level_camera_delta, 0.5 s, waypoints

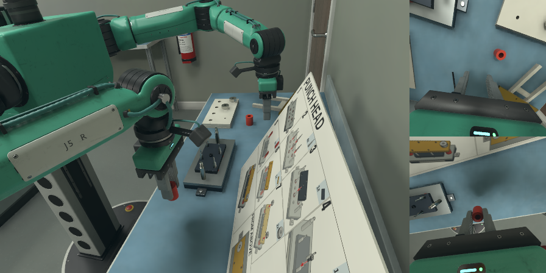R -116 354 375, -1 100 0, -27 -1 -96, 24. L 145 384 701, -1 100 1, 16 0 99, 40. Base. Camera 454, -7 54 84, 99 13 0

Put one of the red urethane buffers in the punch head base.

R558492607499500500487 L458506564500514501500 B500500500
